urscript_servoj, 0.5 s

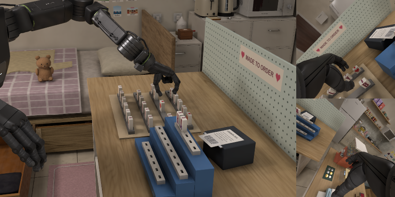R joints -61 76 88 126 86 -81 22, 379 -424 303, 0 0 -100, 100 0 0, 81, tips 13 -10 103, 18 89 104, 3 90 105, -11 90 102, -24 88 86. L joints 104 56 -122 105 42 -55 87, 593 298 144, 15 4 -99, -95 -27 -16, 36, tips 13 -15 104, 20 -63 105, 6 -64 105, -8 -34 55, -18 -33 50. Torso joints 766. Base. Camera 650 -930 627, -9 92 -38, 99 10 1
servoj([-1.0667, 1.3228, 1.5360, 2.1913, 1.5000, -1.4096, 0.3782]) # right
rq_move(0) # right
set_thumb([0.013, -0.010, 0.103]) # right
set_index([0.018, 0.089, 0.104]) # right
set_middle([0.003, 0.090, 0.105]) # right
set_ring([-0.011, 0.090, 0.102]) # right
set_little([-0.024, 0.088, 0.086]) # right
servoj([1.8209, 0.9825, -2.1292, 1.8314, 0.7343, -0.9640, 1.5216]) # left
rq_move(141) # left
set_thumb([0.013, -0.015, 0.104]) # left
set_index([0.020, -0.063, 0.105]) # left
set_middle([0.006, -0.064, 0.105]) # left
set_ring([-0.008, -0.034, 0.055]) # left
set_little([-0.018, -0.033, 0.050]) # left
set_torso([0.766])
set_base([0.000, 0.000, 0.0000])

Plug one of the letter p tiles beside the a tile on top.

servoj([-1.0696, 1.3216, 1.5319, 2.1928, 1.4958, -1.4047, 0.3787]) # right
servoj([1.7789, 1.3048, -2.1204, 1.7691, 0.7352, -0.7315, 1.2324]) # left
rq_move(142) # left
set_ring([-0.009, -0.034, 0.055]) # left
set_little([-0.017, -0.033, 0.050]) # left
set_torso([0.767])
set_base([0.000, 0.000, 0.0001])
